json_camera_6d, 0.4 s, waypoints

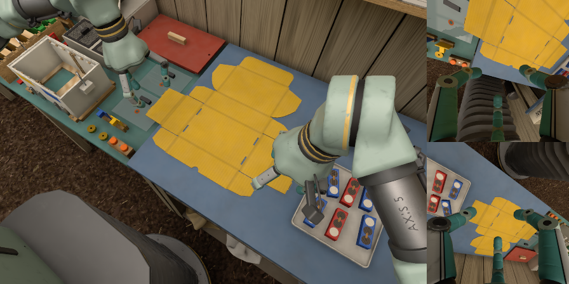R 123 61 499, -14 39 91, -84 -53 10, 72, tips 0 -51 147, 35 20 147, -35 20 147. L -163 -126 638, 21 59 78, 92 -40 5, 72, tips 0 51 147, 35 -20 147, -35 -20 147. Base. Camera 1524, -5 -47 -88
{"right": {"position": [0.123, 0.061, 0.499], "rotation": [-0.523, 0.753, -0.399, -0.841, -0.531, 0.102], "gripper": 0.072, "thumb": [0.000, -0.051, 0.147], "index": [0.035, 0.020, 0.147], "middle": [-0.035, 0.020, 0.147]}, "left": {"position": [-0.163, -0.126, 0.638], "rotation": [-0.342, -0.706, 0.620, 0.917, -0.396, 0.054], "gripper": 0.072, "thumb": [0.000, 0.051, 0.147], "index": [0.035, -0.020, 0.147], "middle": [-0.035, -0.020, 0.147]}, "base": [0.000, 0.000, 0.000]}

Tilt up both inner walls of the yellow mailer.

{"right": {"position": [0.147, 0.043, 0.547], "rotation": [-0.511, 0.762, -0.397, -0.833, -0.554, 0.008], "gripper": 0.045, "thumb": [0.000, -0.032, 0.147], "index": [0.024, 0.014, 0.147], "middle": [-0.024, 0.014, 0.147]}, "left": {"position": [-0.157, -0.144, 0.684], "rotation": [-0.775, -0.304, 0.553, 0.565, -0.725, 0.393], "gripper": 0.045, "thumb": [0.000, 0.032, 0.147], "index": [0.024, -0.014, 0.147], "middle": [-0.024, -0.014, 0.147]}, "base": [0.000, 0.000, 0.000]}
